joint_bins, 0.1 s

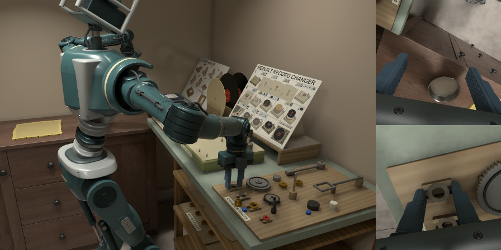R joints 103 100 -124 118 -102 73 -55, 291 -454 30, 0 0 -100, 97 -25 0, 35. L joints 146 81 -125 129 -71 101 -43, 308 330 252, 0 0 -100, -100 1 0, 80. Torso joints 445. Base. Camera -397 -1093 583, 57 75 -35, 80 -60 1

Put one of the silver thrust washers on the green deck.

128 128 129 128 128 129 128 82 128 128 128 128 128 128 128 185 128 128 128 128
